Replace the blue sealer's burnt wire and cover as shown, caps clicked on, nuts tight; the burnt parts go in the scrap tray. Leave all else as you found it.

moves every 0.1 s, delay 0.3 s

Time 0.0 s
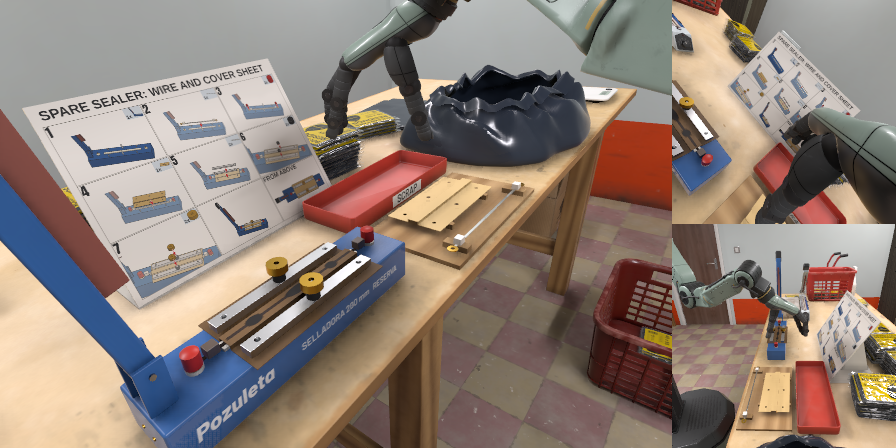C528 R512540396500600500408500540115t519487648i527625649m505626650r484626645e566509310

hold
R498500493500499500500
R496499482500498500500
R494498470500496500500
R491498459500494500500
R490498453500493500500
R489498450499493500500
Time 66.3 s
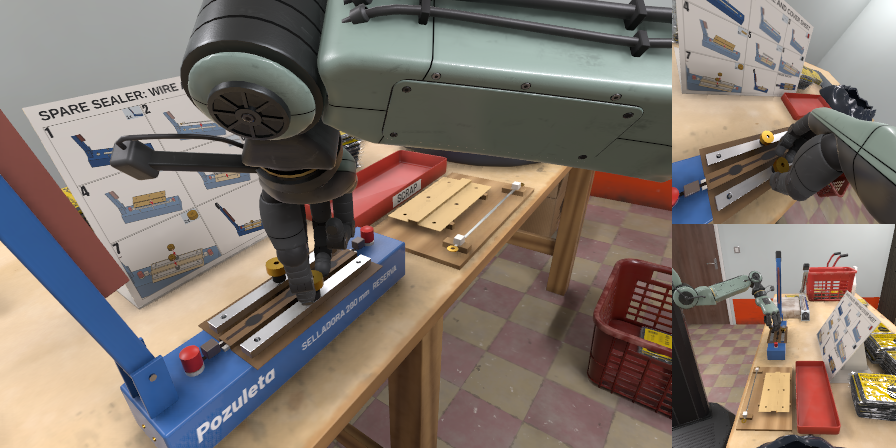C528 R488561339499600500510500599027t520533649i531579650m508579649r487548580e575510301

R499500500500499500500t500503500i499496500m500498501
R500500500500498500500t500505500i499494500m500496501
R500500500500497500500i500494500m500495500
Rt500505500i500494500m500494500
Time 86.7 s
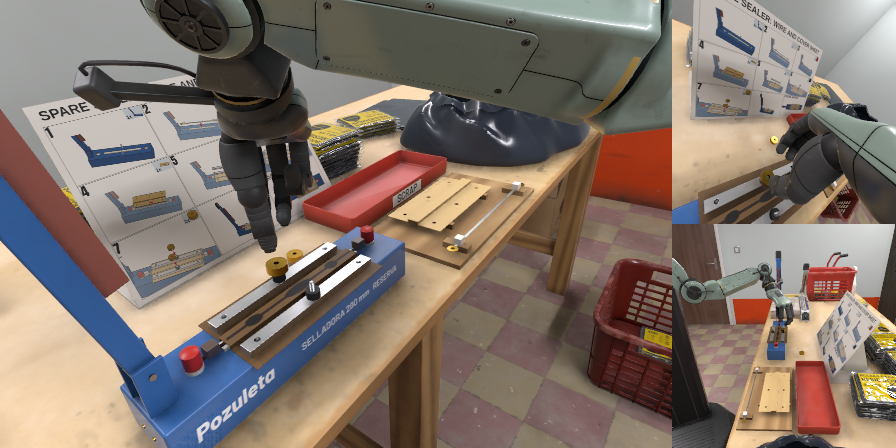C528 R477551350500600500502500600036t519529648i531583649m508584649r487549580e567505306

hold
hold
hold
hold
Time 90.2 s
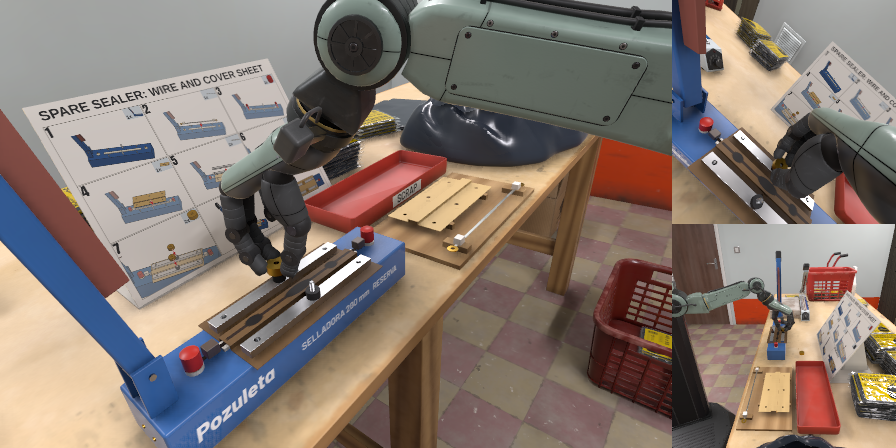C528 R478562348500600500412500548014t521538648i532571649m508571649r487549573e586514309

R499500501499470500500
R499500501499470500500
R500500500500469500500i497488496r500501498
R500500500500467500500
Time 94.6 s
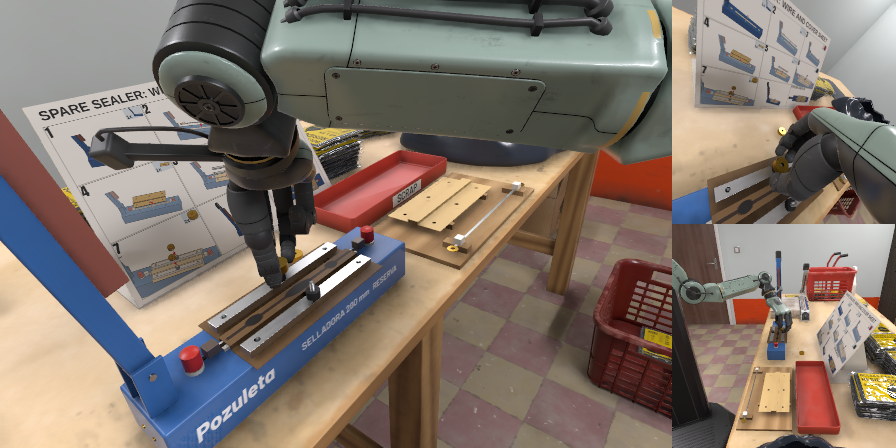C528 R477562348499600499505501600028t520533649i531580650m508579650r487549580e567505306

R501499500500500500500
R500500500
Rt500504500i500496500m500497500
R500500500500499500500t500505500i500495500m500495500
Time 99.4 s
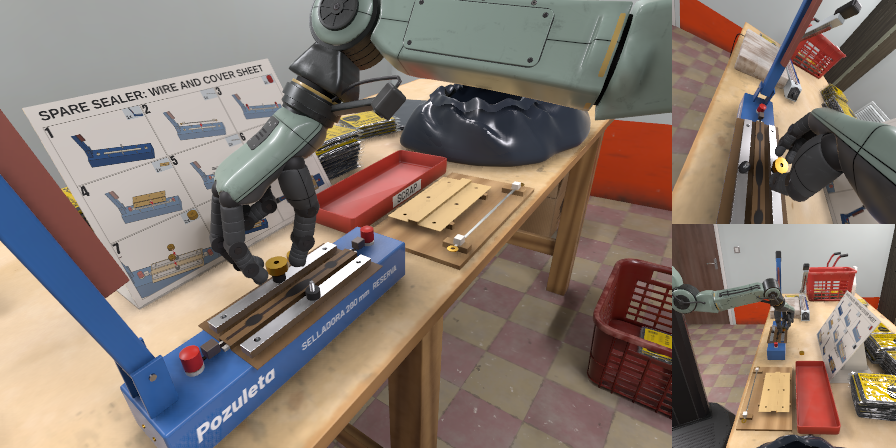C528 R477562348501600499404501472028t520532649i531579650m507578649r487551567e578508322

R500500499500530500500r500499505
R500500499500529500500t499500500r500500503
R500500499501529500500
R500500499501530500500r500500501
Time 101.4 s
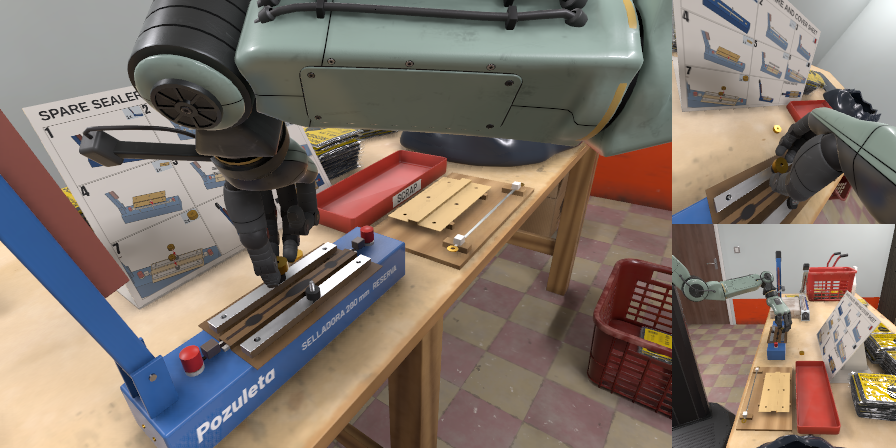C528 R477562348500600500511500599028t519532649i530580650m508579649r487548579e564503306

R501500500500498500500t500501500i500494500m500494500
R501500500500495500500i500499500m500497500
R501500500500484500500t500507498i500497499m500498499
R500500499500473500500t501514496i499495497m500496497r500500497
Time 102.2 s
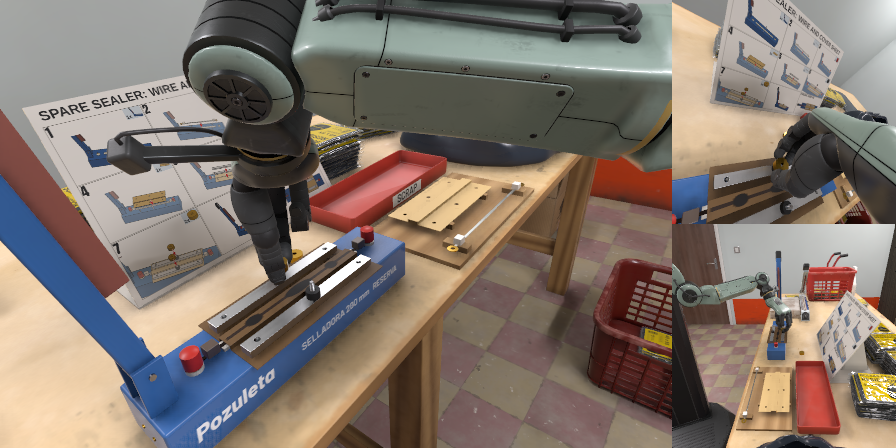C528 R477562348501600500478500598016t520538648i531573650m508574650r487548578e571508305

R500499501500469501500r500500497
R500499501500470501500r500501497
R500499501499470501500r500501497
R499499501499471501500
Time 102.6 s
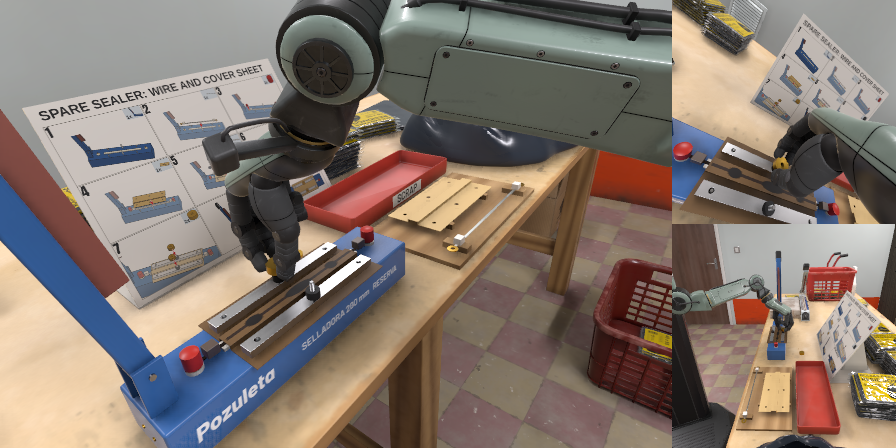C528 R478562348501600500433500575015t520539648i531572650m508573650r487548573e583513307

R499499501500471501500t500515496r500501497
R499499501500471501500
R499499501499471500500
R499499501499470500500m500495498r500502499
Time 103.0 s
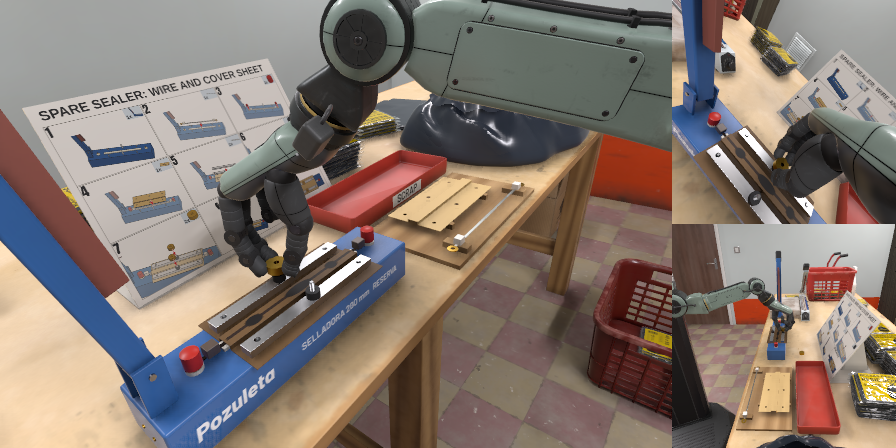C528 R478562348500600500407500538015t520538648i531572650m507573649r487549570e587514310

R499499501499469500500
R499499501499469500500
R499500501499467500500
R499500501499465500500
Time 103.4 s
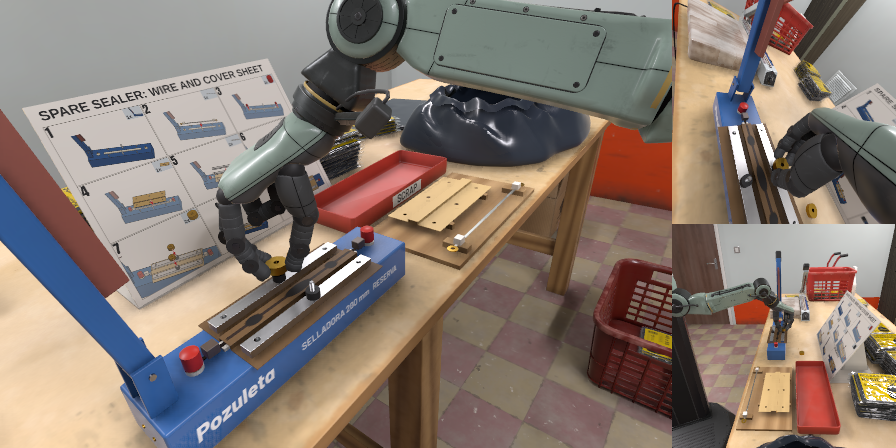C528 R478562348500600501400500493015t520538649i531572650m507573649r487551568e585512315

R498499500499464499500
R498499500499463499500
R498499500499464500500
R499499500499467500500
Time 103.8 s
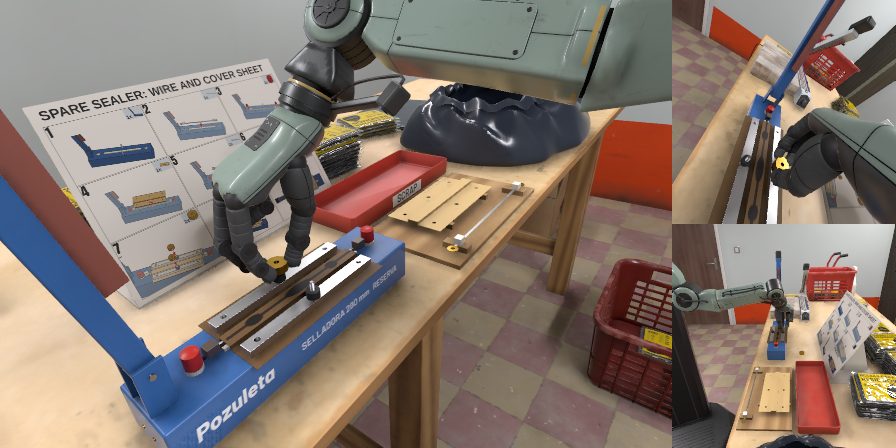C528 R478562348500600501416500445015t520539649i531572650m507573649r487552568e576506324

R499499500500471499500
R499499499500481499500
R499499499t499515495
hold
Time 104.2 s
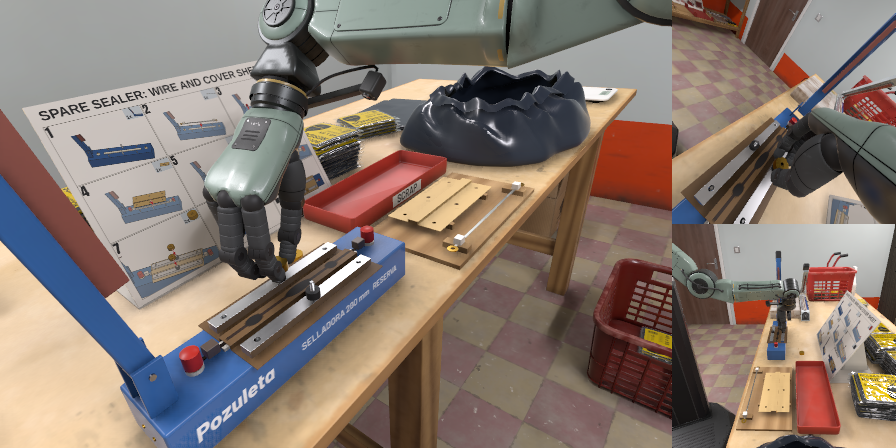C528 R478562349499600500455500411015t520539649i531572650m508573649r487552568e562494333

hold
Rt499509498i499496499m500497499
R499499499500503500500t500501500i500499500m500499500
R499499499500513500500t500499500i500501500m500501500
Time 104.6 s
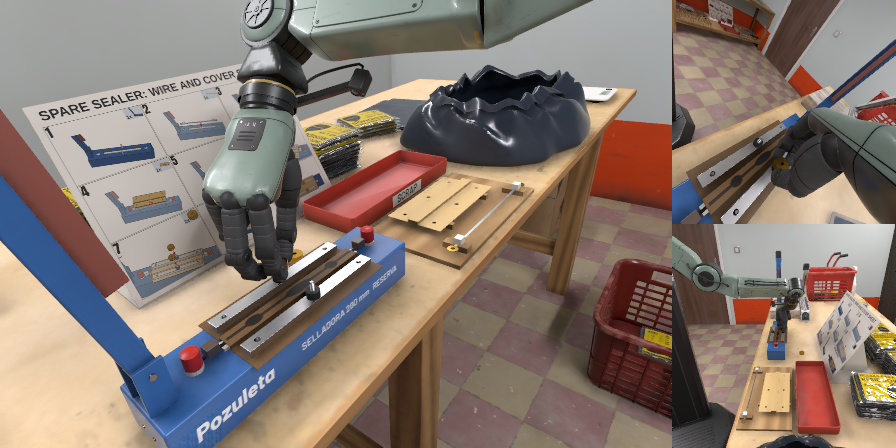C528 R478562349500600500465500406015t520539648i531572650m508573649r487552568e556488336

R499500500499523499500
R500500500499530500500t500500499i500501500m500501500
R500500500500535500500t501500500i500501500m500502500
R501500499500537500500t501497500i500504500m500505500
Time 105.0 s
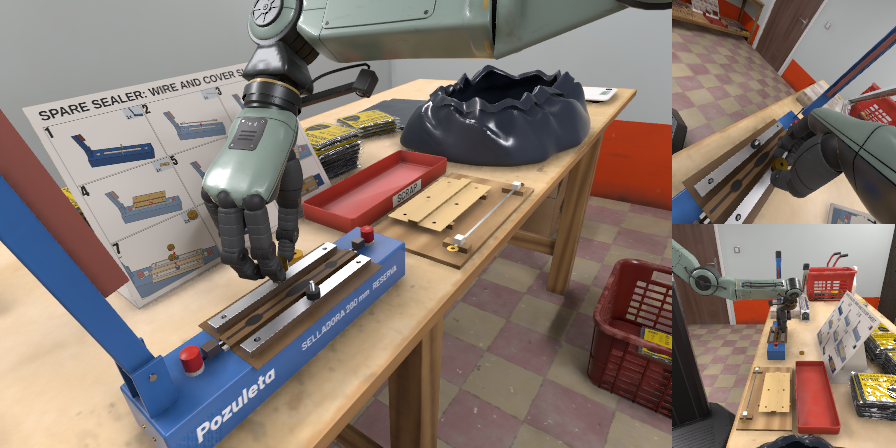C528 R477562349500600500453500412018t520536649i532574650m508574650r487552568e559492334

R501500498500536500500t501496500i499505499r500498505
R501501498500535500500i499504500r500499506
R500500499500534500500t500499500r500499506
R500500500501533500500r500499506
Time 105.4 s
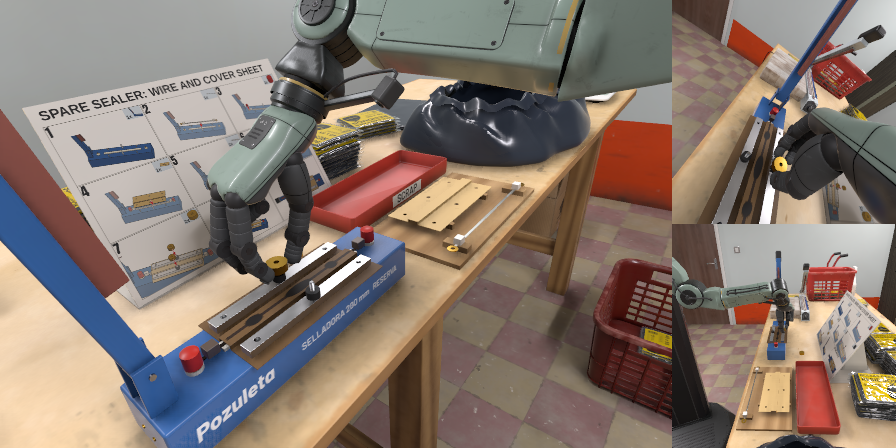C528 R477561349500600500415500447024t520534649i532577650m508577649r487552568e572504326

R500501500501532500500t499501500m501501500r500498505
R500501499500531500500r500498504
R500500499500530500500r500499503
R500500499501530500500
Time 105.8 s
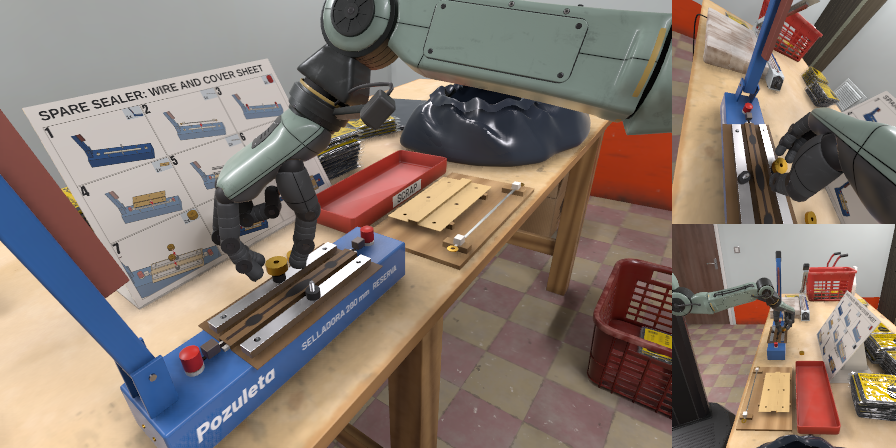C528 R477561349501600500400501495028t520532649i531580650m508579649r487550576e583511317

R500501499501530500500
R500501499501530500500
R500500499501530500500
R500500500501530500500
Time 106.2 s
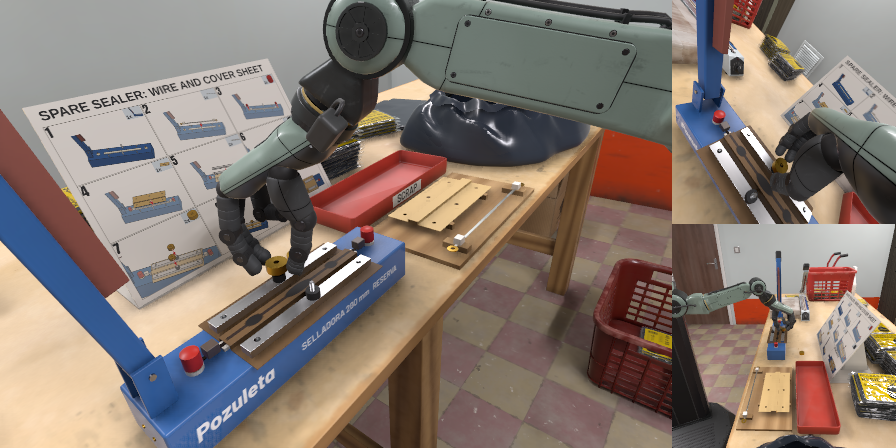C528 R477561348500600499409500540028t519533649i531580650m509580650r487548580e587514311

R500500500500531499500
R500500500500532499500
R500500500501534499500
R499500499501536499500
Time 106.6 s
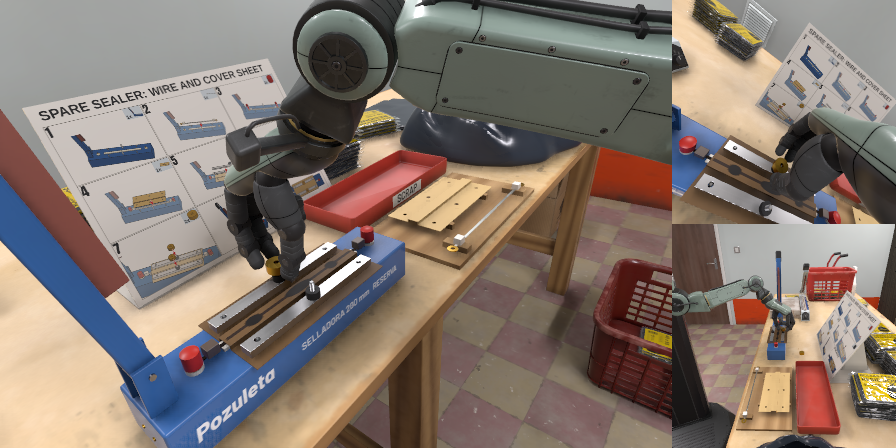C528 R478562348499600500436500577028t519533649i531580650m509580650r487548580e585513307

R499500499500536499500
R500500500500534499500
R500499500500524499500
hold
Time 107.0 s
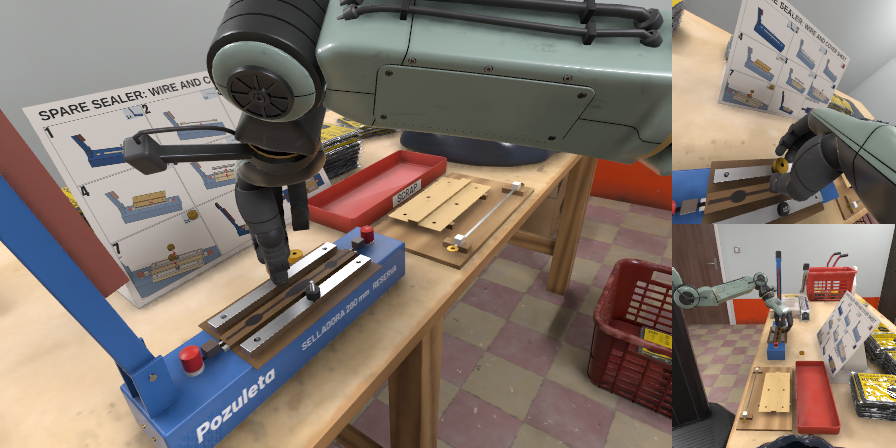C528 R477562348499600500483500599028t519533649i531580650m509580650r487548580e574509306

R501500500500502499500
hold
Rt500501500i500499500
R500499499t500504500i500495500m500496500
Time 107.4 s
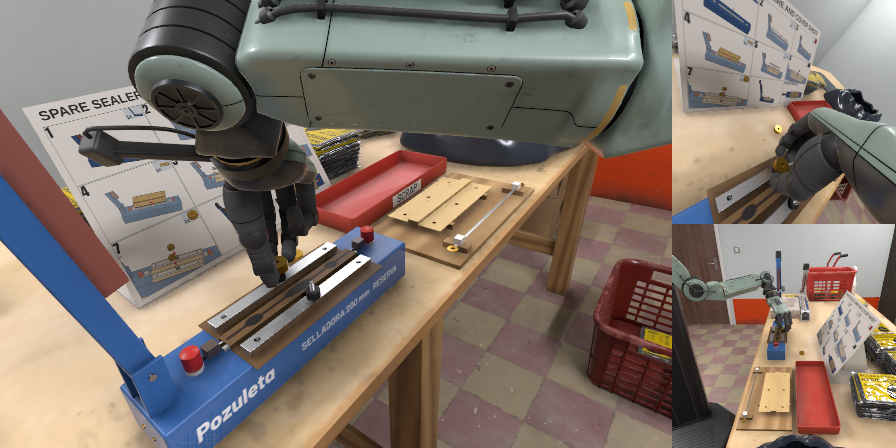C528 R477562348499600500511500599028t519533649i531580650m509580650r487548580e564503306

R500499499500499499500t500505500i500495500
R500499500500498499500t500505500i500494500m500495500
R500499500500497500500t500501500i500494500m500495500
R501500500500497500500t500499500i500499500m500498500
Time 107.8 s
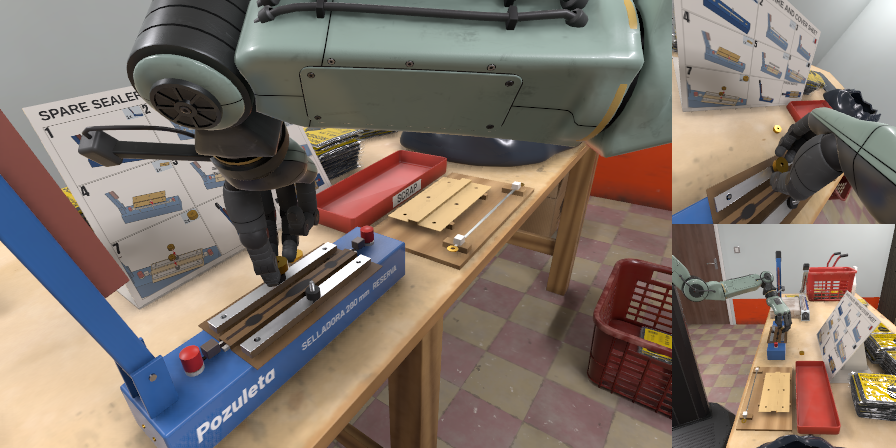C528 R477561348500600500511500599023t519535649i531577650m509578650r487548580e564503306

R501500500500497500500t500506498i499497499r500500499
R500500500500489500500t501513497i499495498m499497498r500500497
R500500500500476500500t501517495i499492497m499494497r500500496
R501500500500468500500r500500496
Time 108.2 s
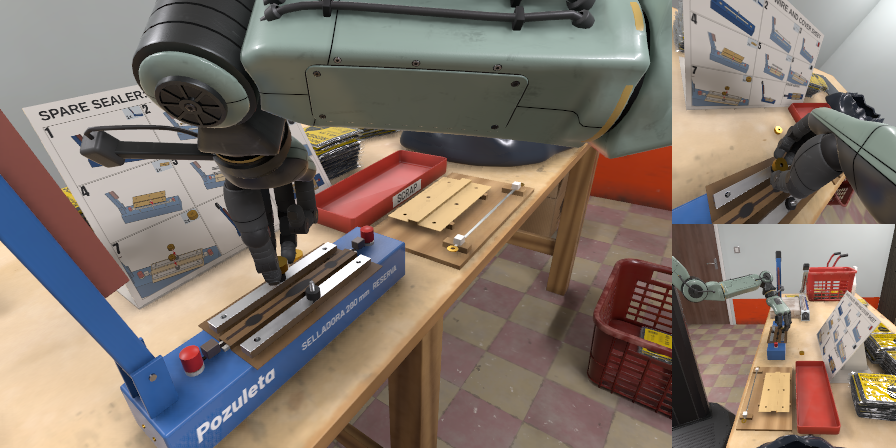C528 R477561348500600500506500600020t520535649i531574651m509575650r487548580e565504306

R501500501500466501500m500494498r500500496
R501499501500466501500i498492498r500500497
R500499501500467501500t501515496r500500497
R500500501500468501500r500501497
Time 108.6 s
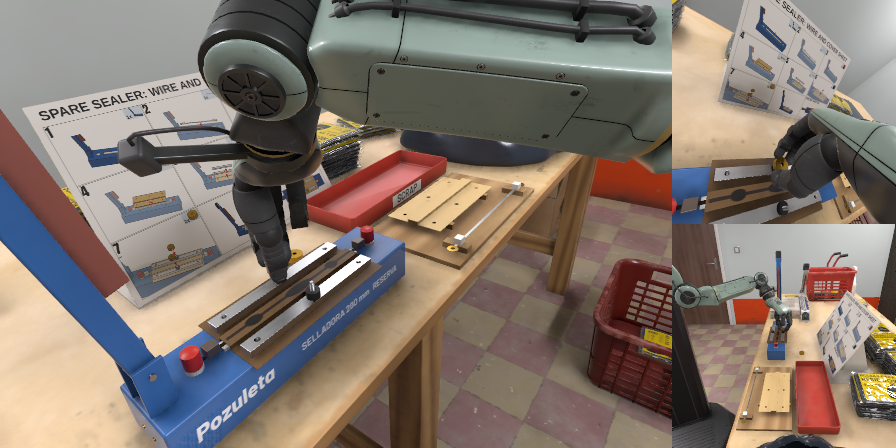C528 R477561348501600500469500595017t520538648i531573650m508574649r487548575e573509306

R500499501499469501500
R500500501499470500500r500501497
R500500501500471500500
R500500501500471501500
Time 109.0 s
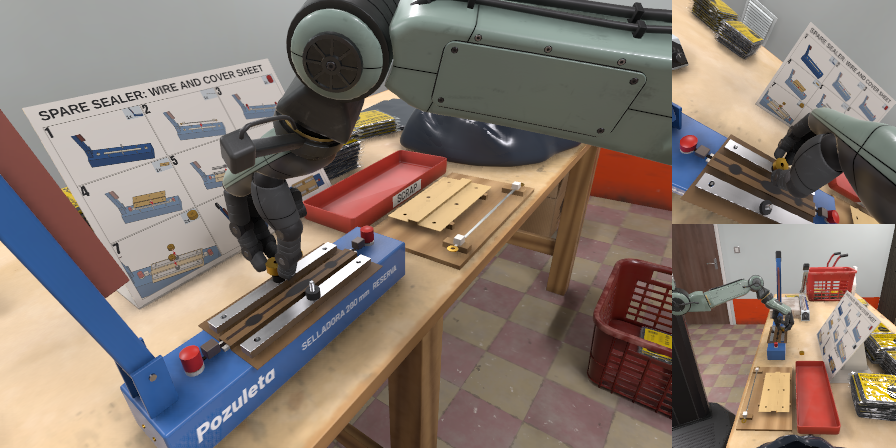C528 R478561348501600501427500569017t520538649i530573650m508574650r487549571e584513307

R500500501499471501500r500501498
R499500501499471500500
R499500501499471500500
R499500501499470500500
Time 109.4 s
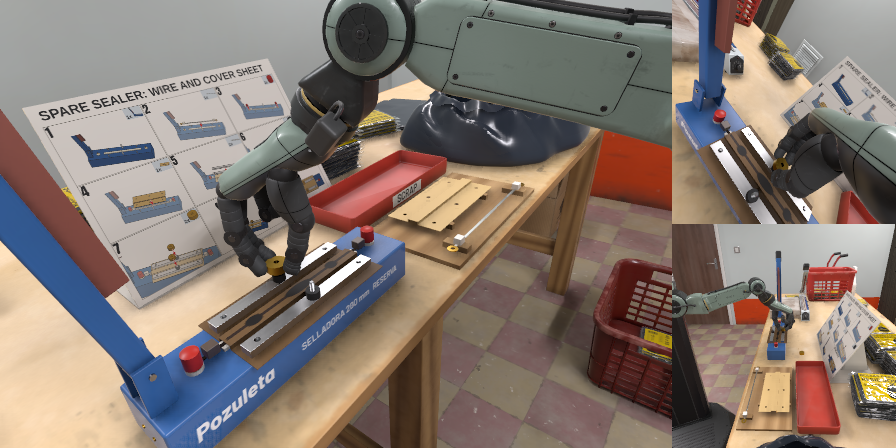C528 R478561348500600501405500531017t520538649i530573650m508574650r487550569e587514310

R499500501499469500500
R499500501499467500500
R499500501499465499500
R499500500499464499500
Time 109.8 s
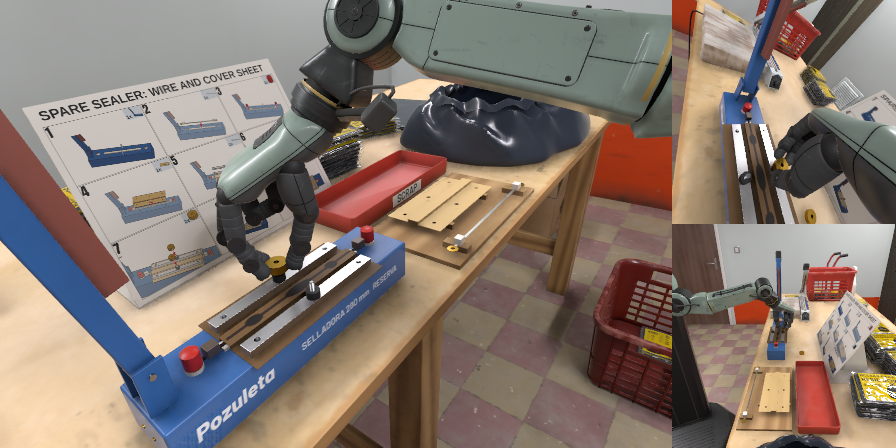C528 R478561348500600501401500486017t520537649i530573650m508574649r487551567e583512316

R499500500499463500500
R499500500499463500500
R498500500499466499500t499516496r500501500
R498500500499470499500
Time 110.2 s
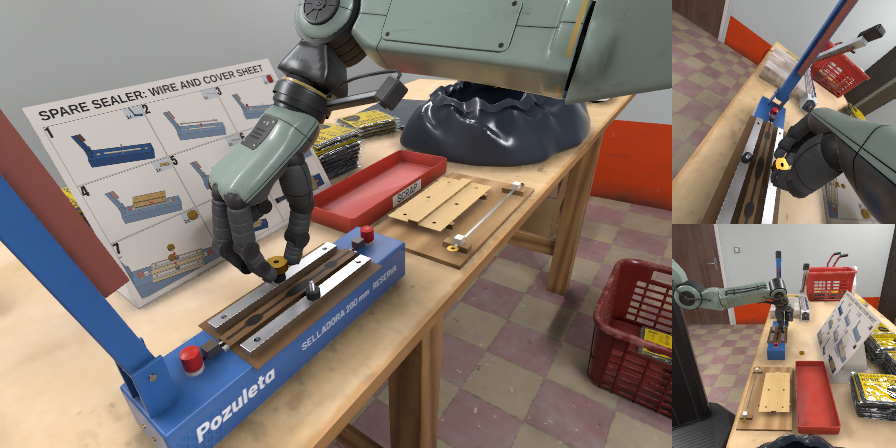C528 R478561348500600501422501437017t520537649i530573650m508574649r487551567e573505325

R499499499500478499500
R499499499500489499500
hold
hold
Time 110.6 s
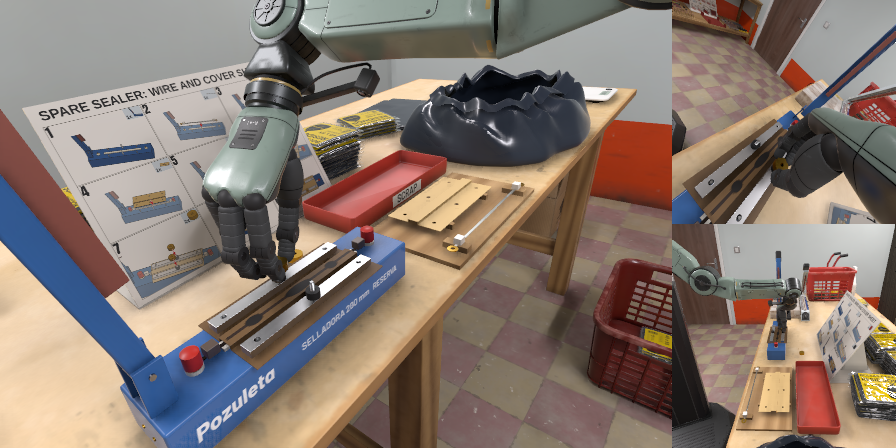C528 R478561349500600500460500408017t520537649i530573650m508574649r487551567e559492334

hold
R499500499500501500500t500508498i500496499m500497499
R499500499500504500500t501500500i500499500m500499500
R499500499499513500500t500499500i500501500m500501500
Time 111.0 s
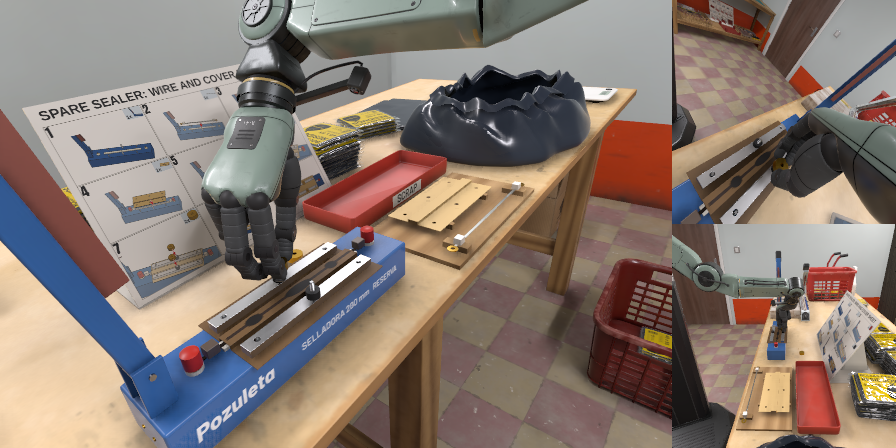C528 R478561349500600500465500406017t519537649i530573650m508574650r487551567e556488336

R499500500499523500500
R500501500500530500500t500500499i500502500m500502500
R501500499500534500500m500502500
R501500499500536500500t500496500i499505500m500505500r500500501
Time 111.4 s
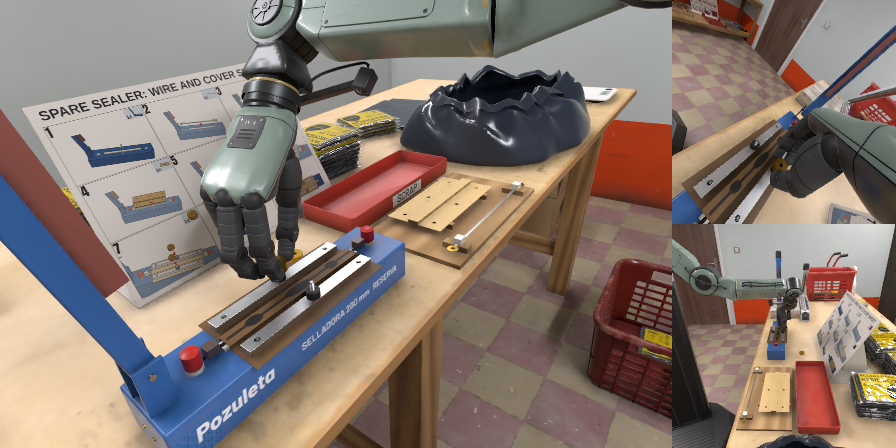C528 R477561348500600500453500412020t520535649i531574650m508574650r487551567e559491334

R501500499500537500500t500496500i499506499m500504500r500498506
R500501499500536500500t500497500i500504499r500497508
R500501499500534500500t500500499i501501500r500497508
R500500500500533500500t500501500r500499506
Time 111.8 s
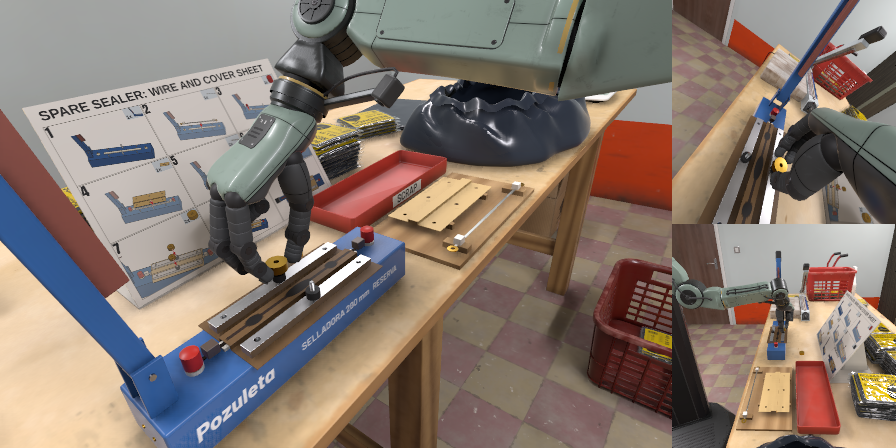C528 R477561349500600500415500447026t519533649i530578650m508578650r487551568e572504326

R500500499501532500500r500500504
R501500499501531500500
R501500499501530500500
R500500499501530500500r500500501
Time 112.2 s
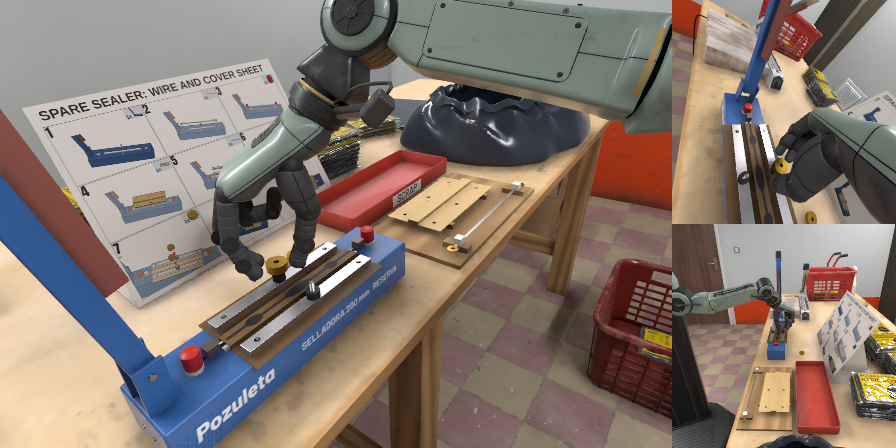C528 R477561349501600499400501496029t519532648i531580650m508580650r487548578e582511317

R499501499501530500500
R499501500501530500500
R500500500500530500500
R500500499500530500500
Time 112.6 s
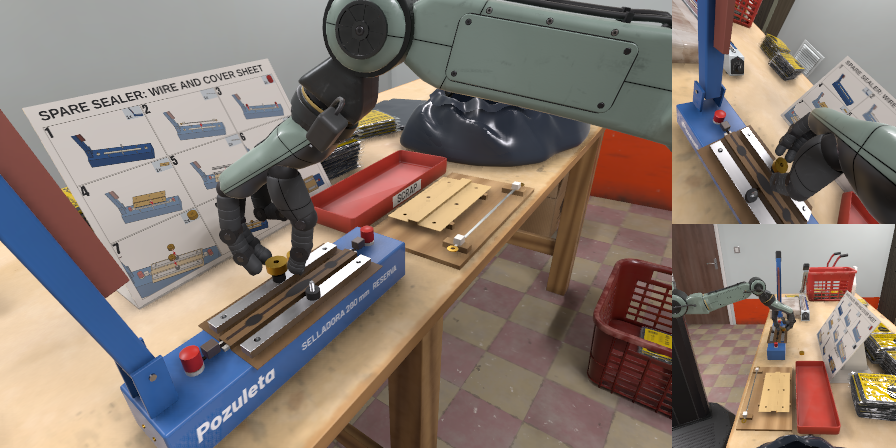C528 R478561348500600500409501540028t519532649i531580650m508580650r487548580e587514311

R500500499501531500500
R500500500501532499500
R500500500501534499500
R499500499500536499500
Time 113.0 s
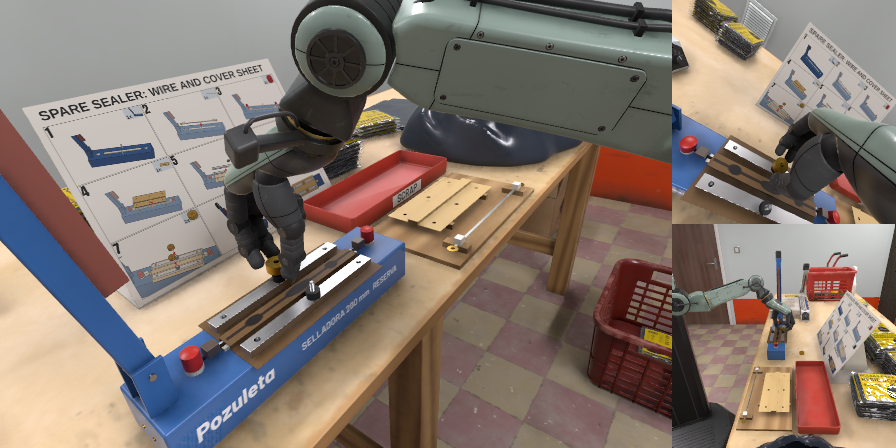C528 R478561348500600499436500577028t519532649i531580650m508580650r487548580e584513307

R499500499500536499500
R499500500501535499500
R500499500501524499500
hold
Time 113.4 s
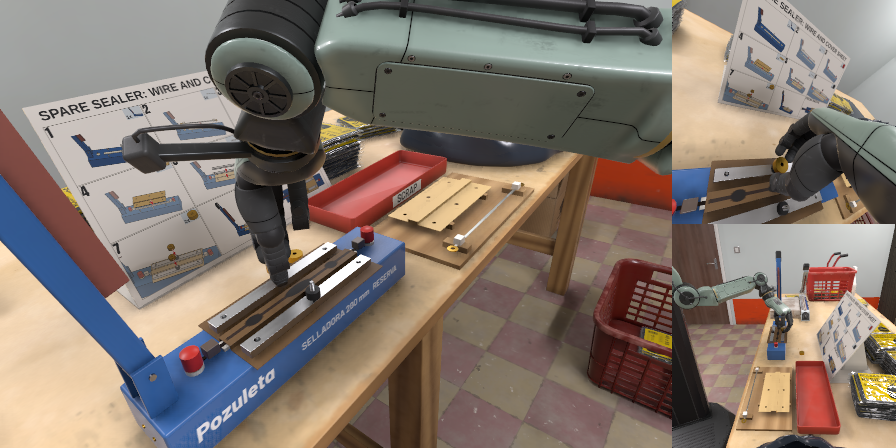C528 R477561348499600500483500599028t519532649i531580650m508580650r487548580e574509306

R501500500500502499500
hold
Rt500501500i500498500m500499500
R500500499499499500500t500504500i500495500m500496500
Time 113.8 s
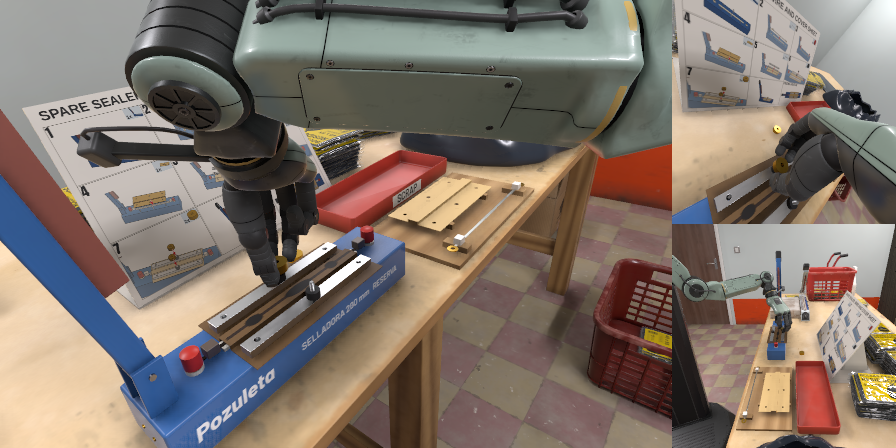C528 R477561348500600501511499599028t519532649i531580650m508580650r487548580e564503305

R500500500499498500500t500505500i500494500m500495500
R501500500500498500500t500505500i500494500m500495500
R501499500500498500500t500505500i500494500m500495500
R500500500500498500500t500499500i499499500m500495500
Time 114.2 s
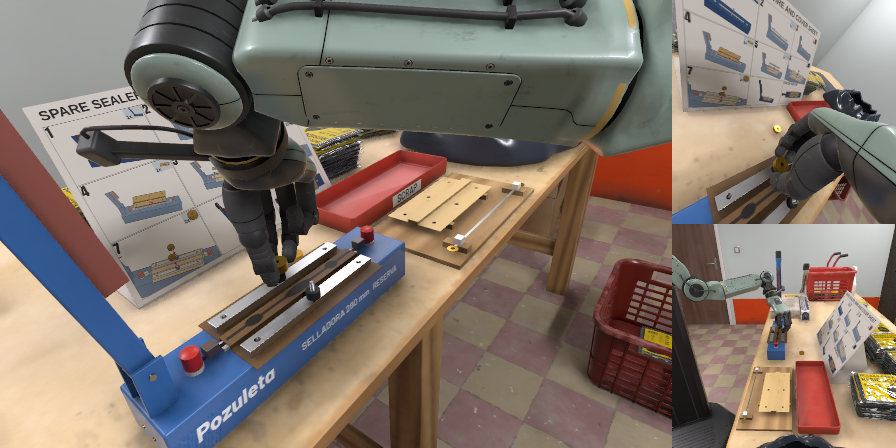C528 R477561348500600500510500599023t520535649i531577650m508577650r487548580e564503305

R500500500500497500500t500504499i499496499m500498499
R500500500500488500500t501510497i499494498m500497498r500500497
R500500499500476500500t501515496i499492497m500496497r500500496
R501500500500468500500t501512497i499494498
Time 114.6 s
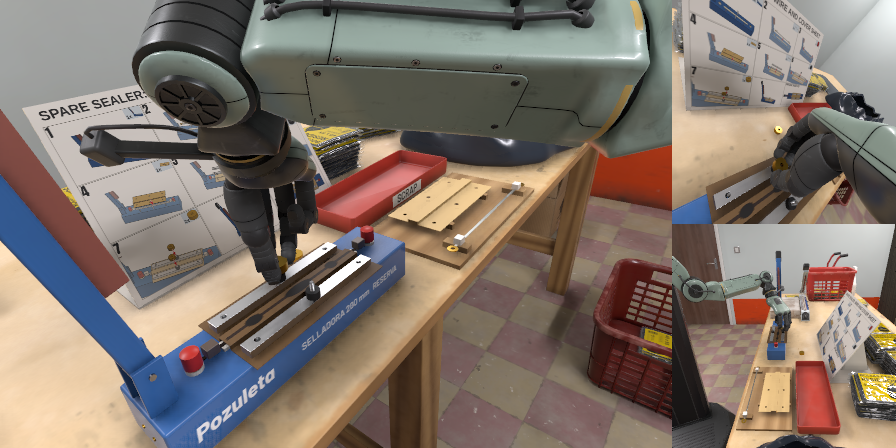C528 R477561348500600500507500600019t520536649i531574651m508573651r487548580e565504306

R501500500500465501500t501512497i499493498m500495498r500500496
R500499500500465501500t500514496m499494498
R500500501500467501500i498492497r500500497
R500500501500468501500r500501497
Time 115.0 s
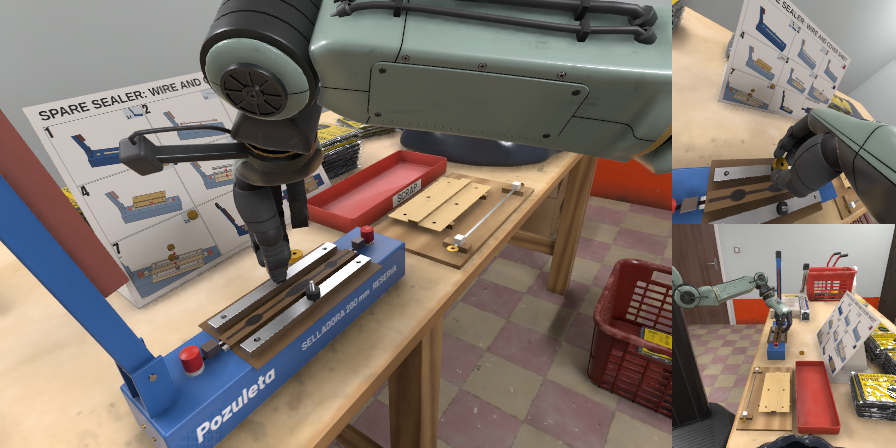C528 R478561348501600500469500595016t520538649i531573650m508573649r487548576e573509306

R500499501499469501500t500515496r500501497
R500500501499470500500
R500500501500471500500r500501497
R500499501500471501500
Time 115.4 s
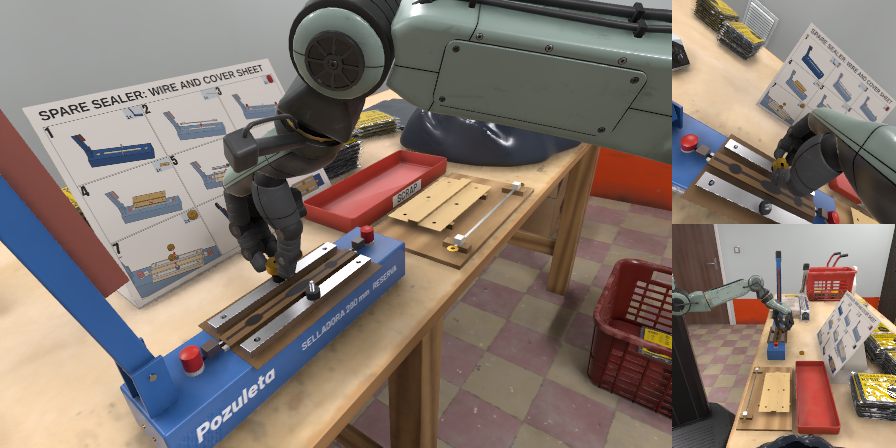C528 R478561348501600500427500568015t520539649i531572650m507573649r487549572e584513307

R499500501499471501500
R499500501499471500500r500502499
R499499501499471500500
R499500501499470500500
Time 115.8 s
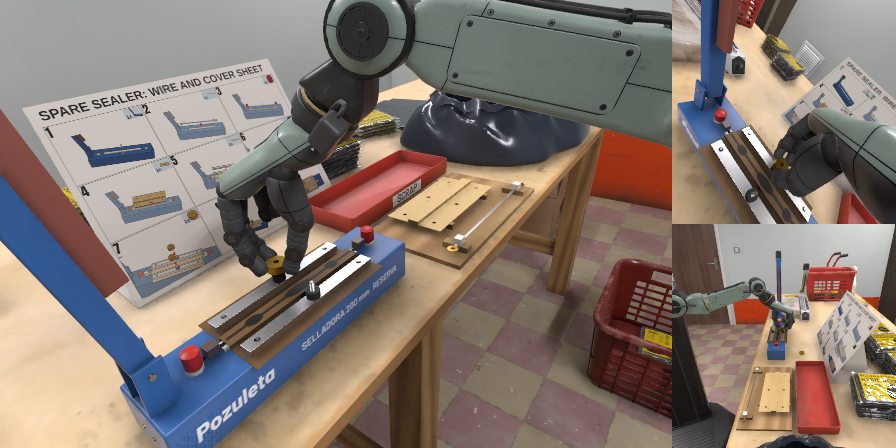C528 R478561348500600501404500529015t520538649i531572650m507573649r487550568e587514311

R499500500499469500500
R499500500499467500500
R499500501499465500500
R499500500499464499500
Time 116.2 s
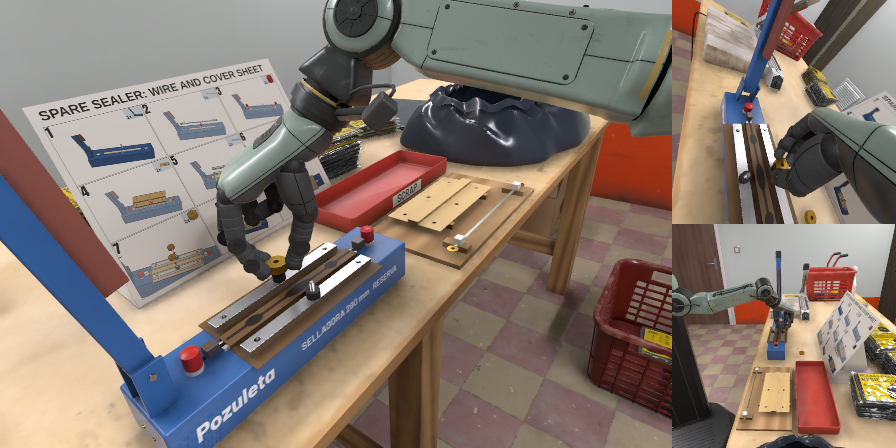C528 R478561348500600501401500484015t520538649i531572650m507572649r487552568e583511317

R498500500499464499500t499515495m501495498
R498500500499464499500
R499499500499466499500
R499499500499470499500
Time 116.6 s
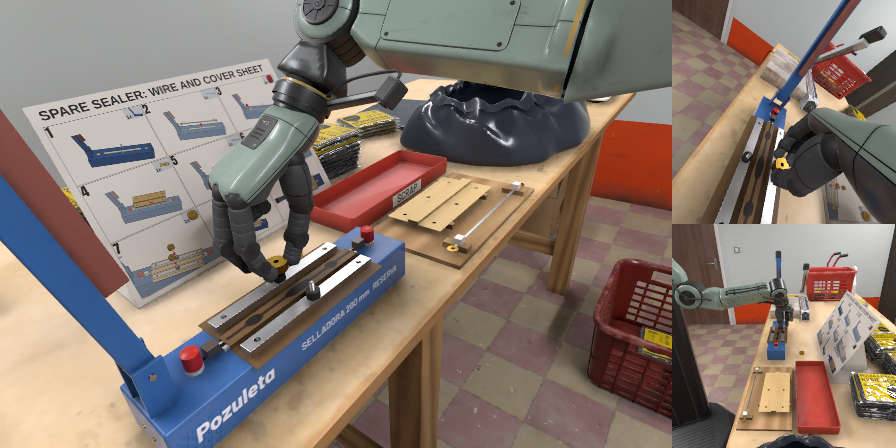C528 R478561348500600501423501436015t520538649i531572650m507572649r487552568e573504326

R499499499499479499500
R499499499499491500500
hold
hold
